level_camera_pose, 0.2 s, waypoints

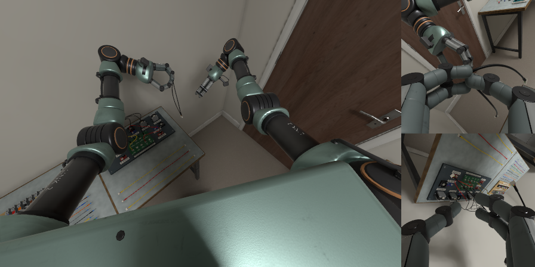R -4 483 527, -63 71 -33, -11 -50 -86, 18, tips 0 -18 146, 12 17 147, -12 17 147. L -116 382 488, 92 40 0, -19 44 -88, 0, tips 0 5 129, 12 -3 130, -12 -3 131. Base. Camera 812, 0 86 51, 100 0 0
R499621382437571467489450414018t500500500i500500500m500500500 L471595372592540500481544412000t500500500i500500500m500500500 B500500500

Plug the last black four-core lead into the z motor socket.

Ri500500499 L481586374594532496478554419000t500485488i500513491m500512491
